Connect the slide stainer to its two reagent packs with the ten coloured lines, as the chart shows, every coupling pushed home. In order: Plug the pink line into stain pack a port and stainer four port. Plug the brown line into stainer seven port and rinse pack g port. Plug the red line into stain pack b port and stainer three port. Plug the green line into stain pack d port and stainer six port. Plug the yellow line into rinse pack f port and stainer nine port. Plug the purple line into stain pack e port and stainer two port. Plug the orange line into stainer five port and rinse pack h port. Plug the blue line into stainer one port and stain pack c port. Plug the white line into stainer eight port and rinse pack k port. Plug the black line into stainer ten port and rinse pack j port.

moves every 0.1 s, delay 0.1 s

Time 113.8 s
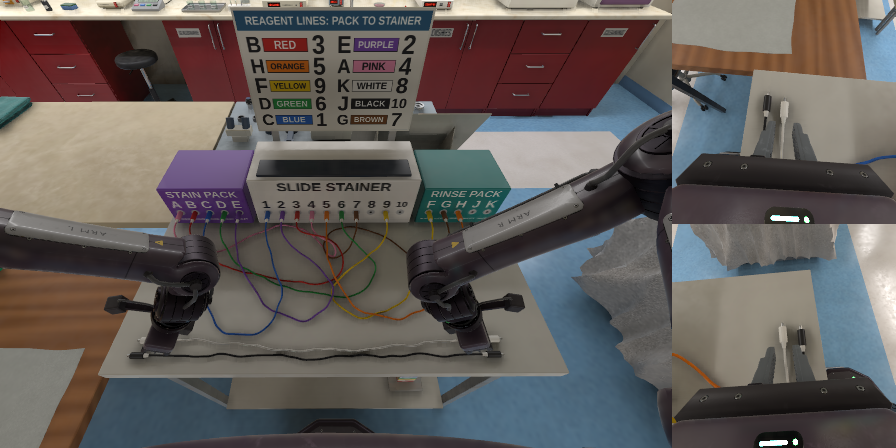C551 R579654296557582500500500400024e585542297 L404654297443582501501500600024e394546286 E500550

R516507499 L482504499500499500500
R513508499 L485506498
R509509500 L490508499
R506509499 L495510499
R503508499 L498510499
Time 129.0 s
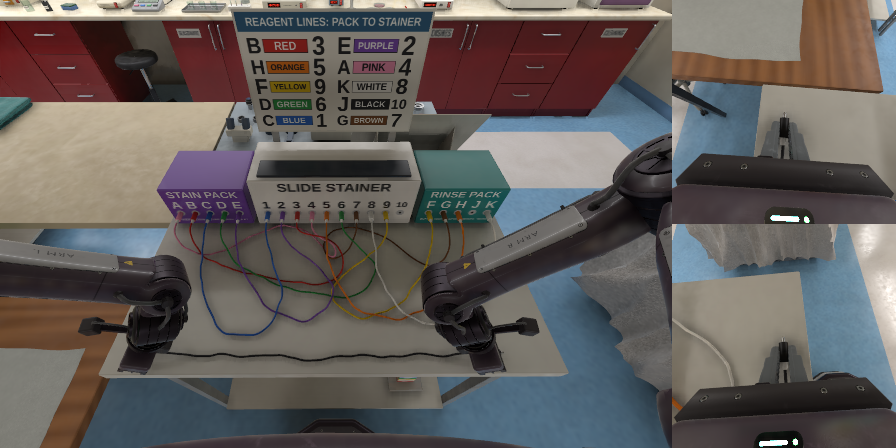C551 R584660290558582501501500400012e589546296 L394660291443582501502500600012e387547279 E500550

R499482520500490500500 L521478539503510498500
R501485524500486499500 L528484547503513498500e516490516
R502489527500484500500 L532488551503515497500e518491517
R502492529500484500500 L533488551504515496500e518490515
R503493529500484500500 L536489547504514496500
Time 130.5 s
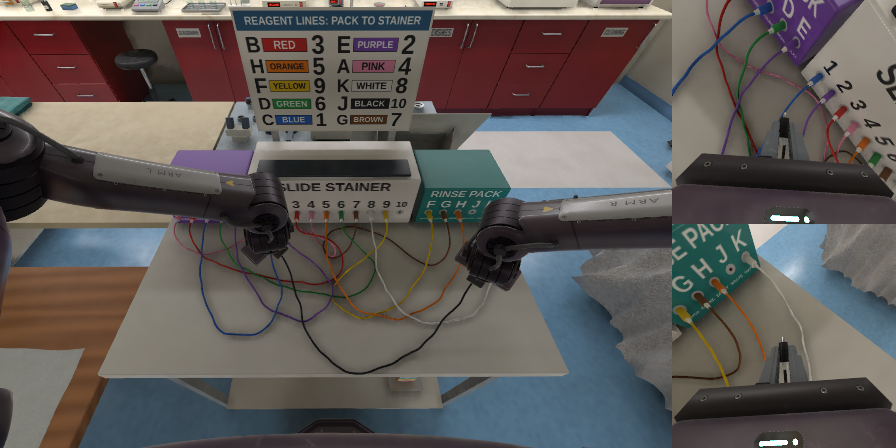C551 R586645333537582543576500435012e611537278 L462644350481584550570476567012e416541299 E500550

R505496525501483500500e516509482 L560500510504515496500e529507509
R507496529500483500500e514511483 L559500509504515496500e529506507
R509497531500483500500e511514486 L559501509504515496500e530506506
R511499530500483500500e509514488 L559501510503515496500e531509505
R512501527500483500500e507514491 L559500509503515496500e531509503
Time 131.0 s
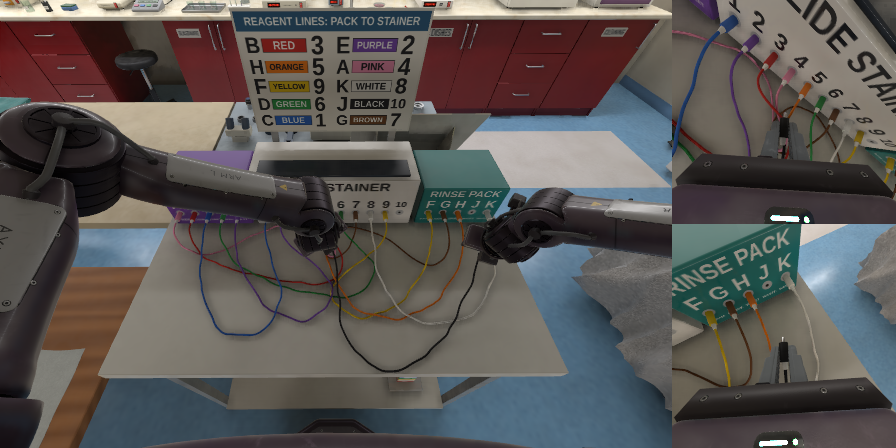C551 R590644349522582553593500462012e619542267 L495644356503581558584466543012e432544303 E500550

R512502525501483500500e504514494 L559500509504514496500e533509502
R511503523501483500500e502514498 L559500509504514496500e535509500
R508504520500487500500e498512504 L559500508504515496500
R505505517500491500500 L557500509504515496500
R501506516500494500500 L548503513503512496500e527524495
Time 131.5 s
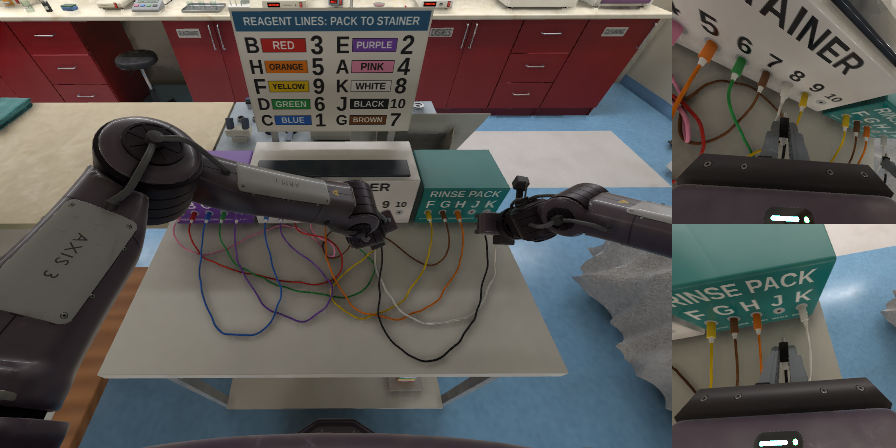C551 R597645363505582557600500491012e621549264 L529645362524577559590459516012e450549304 E500550

R500507514500497500500 L536507517502510497500e522531494
R499507512500498500500 L518510518502506498500e515529494
R499506509500498500500 L503510516501503498500
R499504506 L497507512
R499502503 L497504506
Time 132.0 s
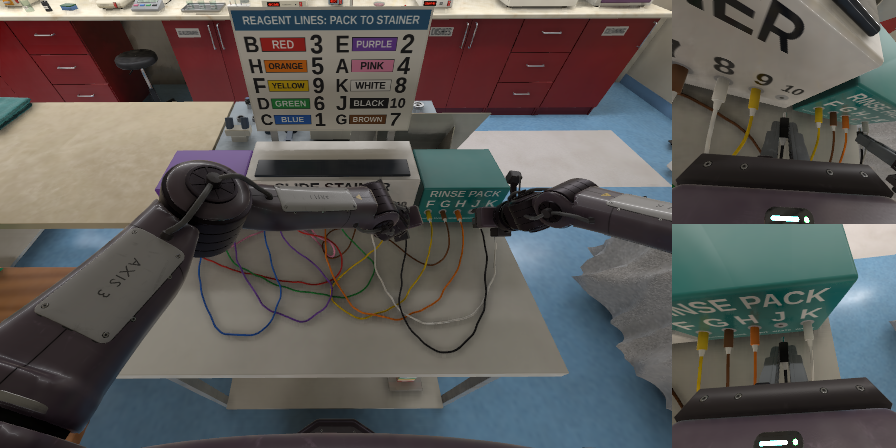C551 R598650371501582557600500499012e617551270 L546649370537573557589455500012e460561301 E500550

R499500500 L498501502
hold
hold
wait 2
L498500498
R498498499 L497500498
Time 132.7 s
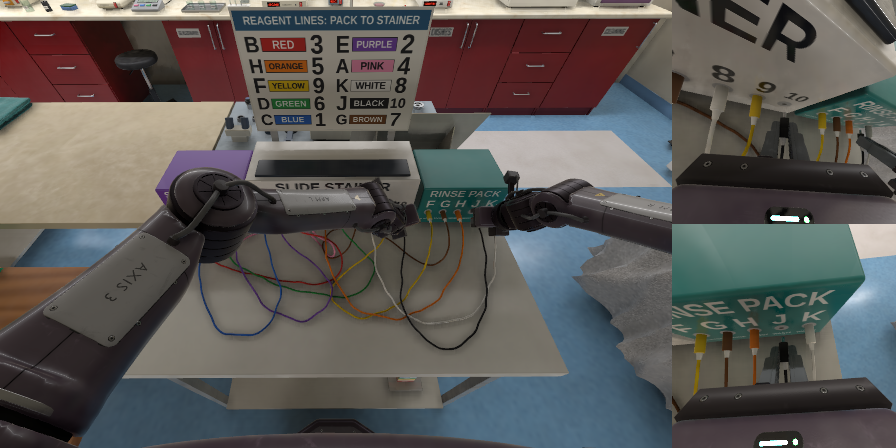C551 R598651372501582557600500499012e616552271 L546651373538573557589454500012e461562300 E500550

L497499498
hold
R499499498500499500500
hold
hold
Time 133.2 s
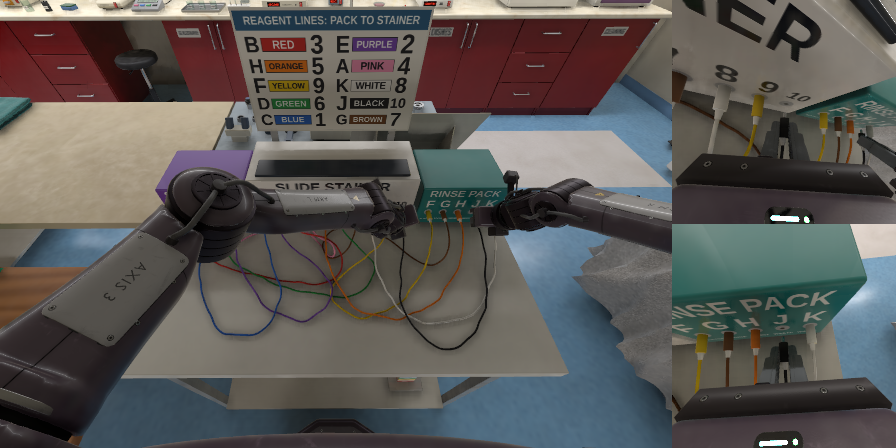C551 R597650372500582557600500499012e616552271 L545651373538573557589454500012e461562300 E500550

R499498504 L499499504
R498499510 L498499509
R498499510 L498499509e507510496
R499499508 L498499508e504511495
R499497508 L497498507
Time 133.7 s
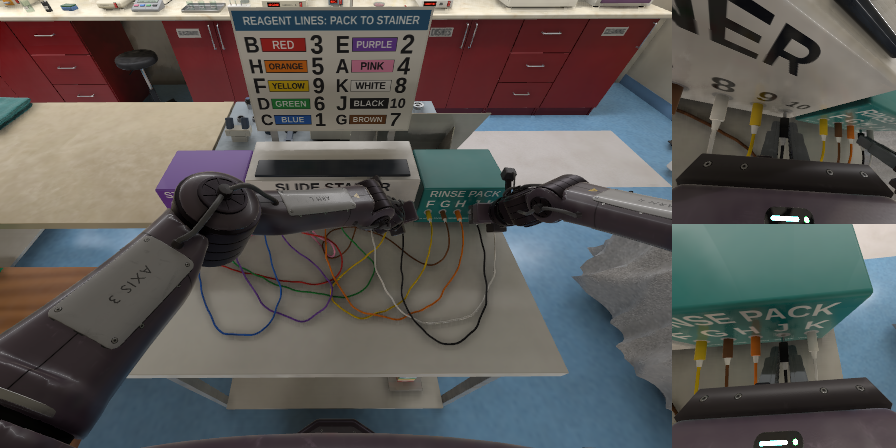C551 R597651376500582557600500500012e614552274 L545651376538573557589454500012e462564300 E500550

R498497510 L496497510501500500500
R498496514 L496497514
R498496516 L496497517
R498496515 L496497516
hold
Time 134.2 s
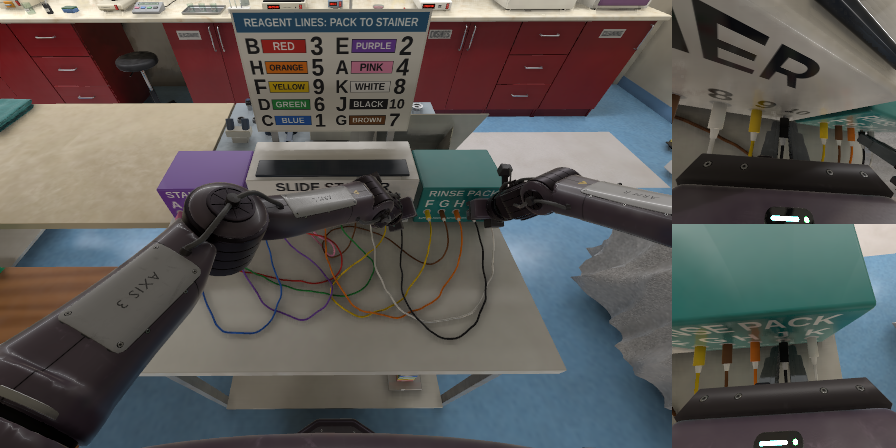C550 R597651380500584555600500500012e611553280 L545651380538574555589455499012e465567300 E500550

R498497505 L497498506
R498497499 L497498500
R499498497 L498498498
R498498495 L498499496
hold
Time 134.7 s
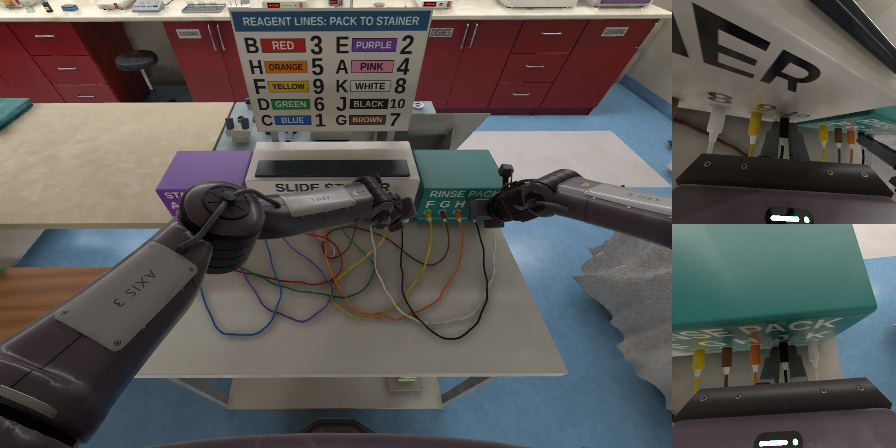C551 R597651378500583556600500499012e612553276 L545651378538573557589454499012e463566299 E500550

hold
R498498498500500500512 L497499498500500500512
R498498499 L497499500
R498498500
hold
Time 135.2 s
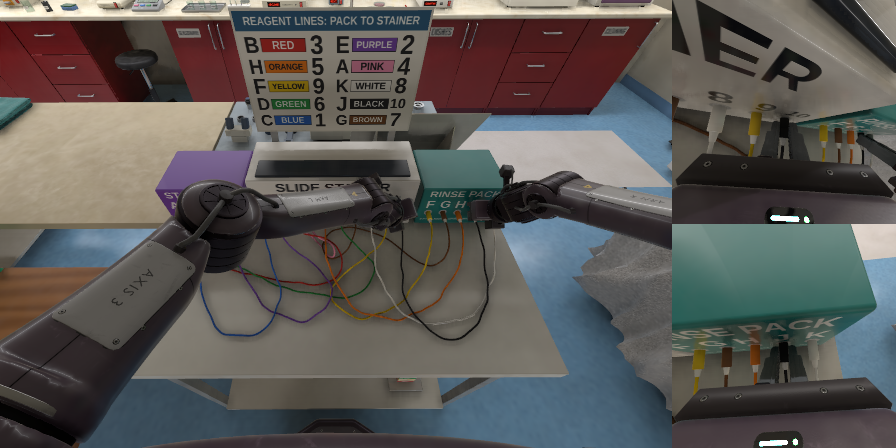C551 R597651378501582557600500499017e613553275 L545651378538573557589454499015e462566299 E500550

hold
hold
hold
hold
hold
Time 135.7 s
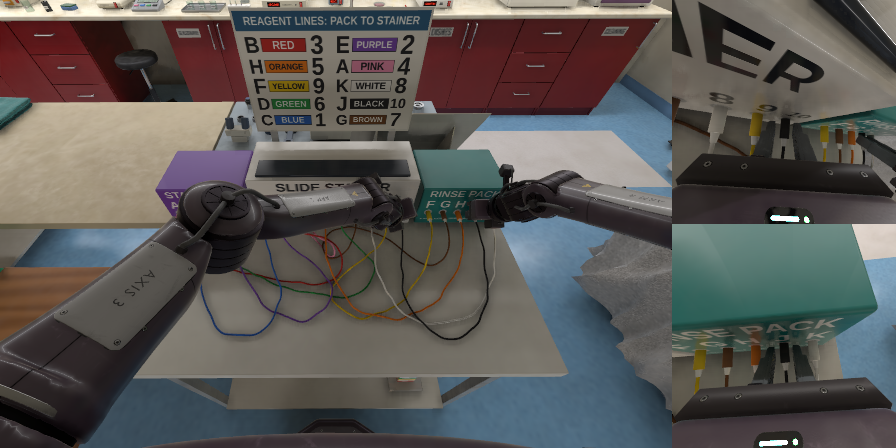C551 R597651378500582557600500499024e612553276 L545651378538573557589454499024e463566299 E500550

hold
hold
hold
L499498498
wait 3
R499496496 L499493495
R499493494 L497488491500500501500
R498487491 L488481487500500503500
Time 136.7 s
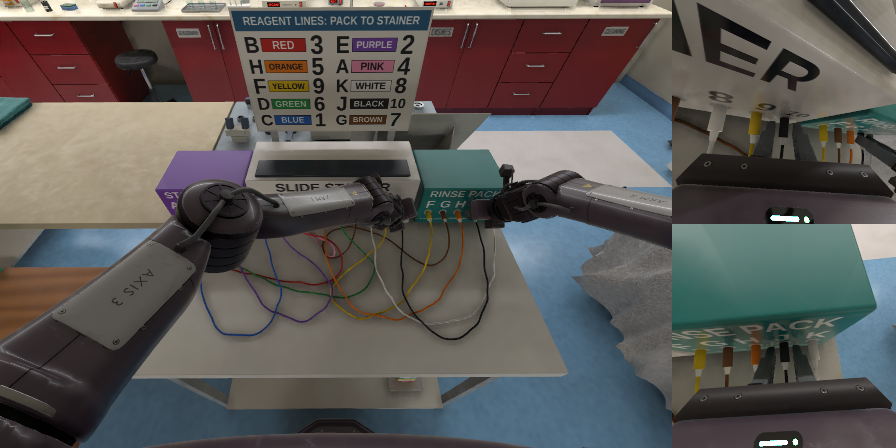C551 R597650378500582557600500499024e613553275 L545650378538573557589454499024e462565299 E500550

R496483488 L476477484500500504500
R491481487 L461479487500500505500
R484480488 L448484491500500506500e464478505
R478482491 L443486494500500507500e462478502
R476484493 L442487494499500507500e462480500
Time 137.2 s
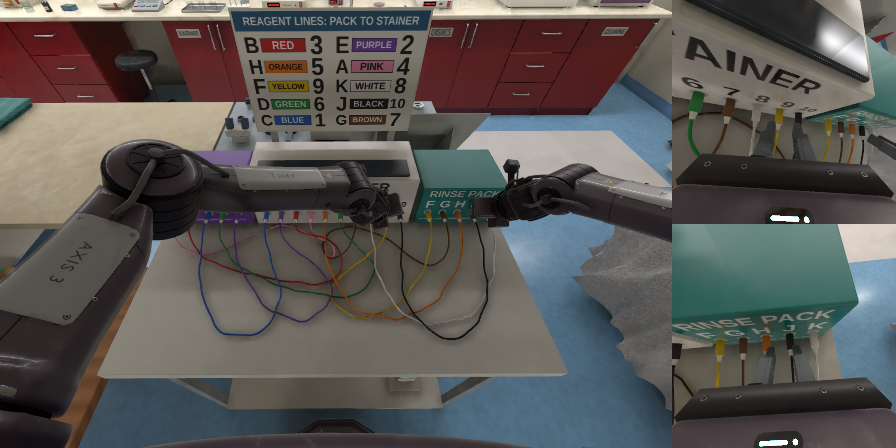C551 R593642373500582557600500499024e617549270 L530640372532575558592462499024e445553304 E500550

R475484493 L442487494499500507500e463479496
R476484492 L443486493500500507500
R475484493 L443486493500500507500
R475485493 L443486493500499507500
R475485493 L442486494500499508500
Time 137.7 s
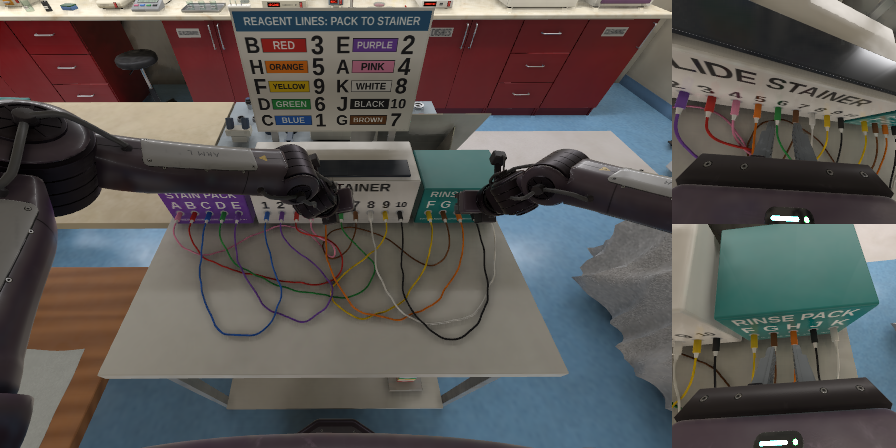C551 R581634369500582557600500499024e617546270 L499633369522579558597474499024e423542301 E500550

R476485493 L443486494499500508500e469483484
R476484493 L443486494499500507500e470484482
R475484493e491491510 L443486493500500507500e470487480
R475484493 L443486493500500507500
R476485493 L445486494500500507500e468501477
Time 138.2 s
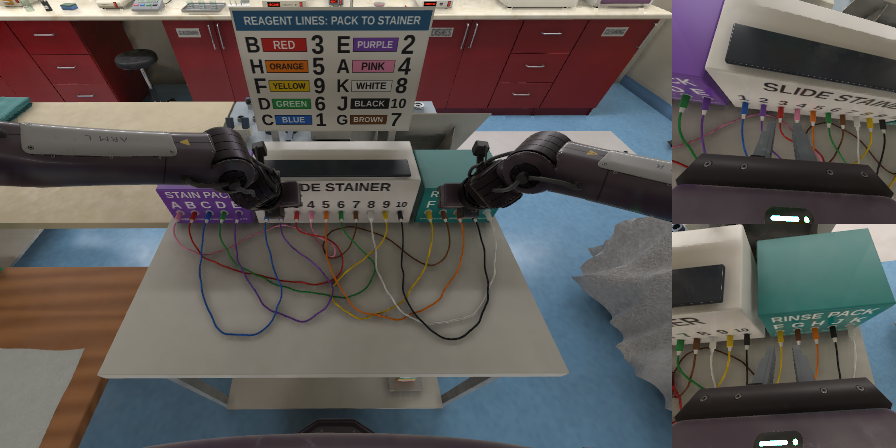C551 R569626366500582557600500499024e615542273 L471626367511581557599487500024e404532291 E500550

R478487493 L450488494500500506500
R481488495 L457490494499500505500
R488492496 L470492496500500504500
R493495497 L483495498500499503500
L493497499
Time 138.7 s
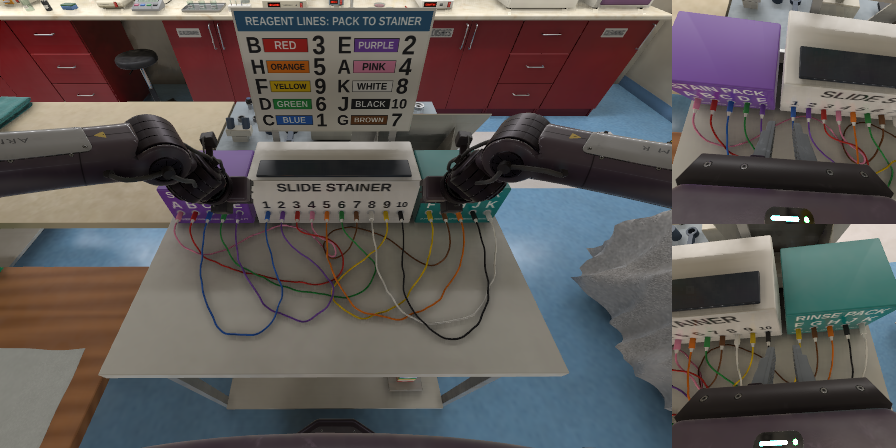C551 R557619364501582557600500499024e612540277 L443619364502582557600498499024e390532279 E500550

hold
L500499499
hold
hold
hold
L501499499
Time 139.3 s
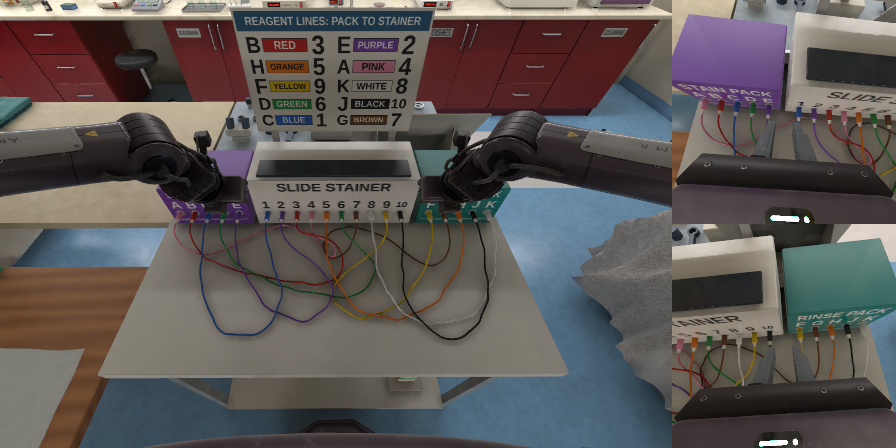C551 R556619363500582557600500499024e611539277 L441619364500582557600500500024e389532278 E500550

hold
hold
hold
hold
hold
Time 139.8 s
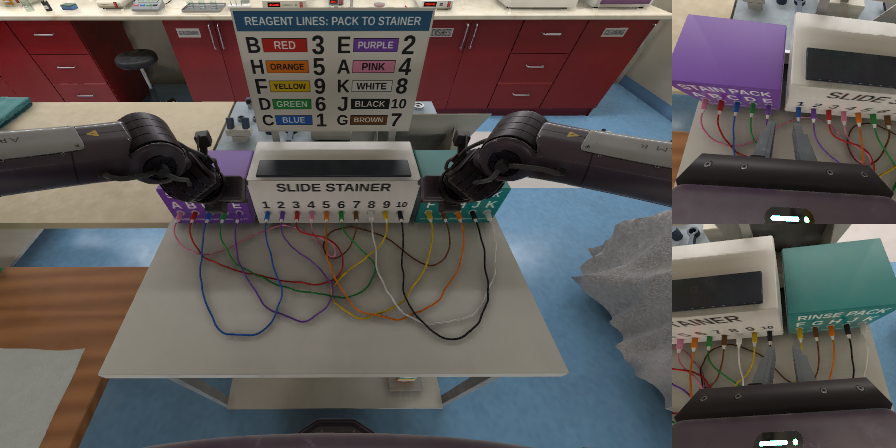C551 R556619363500582557600500499024e611539277 L441619364500582557600500500024e389532278 E500550

hold
hold
hold
hold
hold
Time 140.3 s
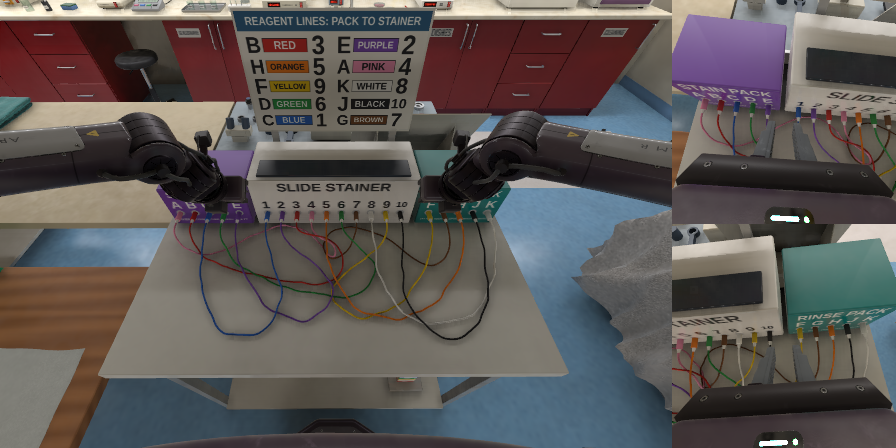C551 R556619363500582557600500499024e611539277 L441619364500582557600500500024e389532278 E500550

done
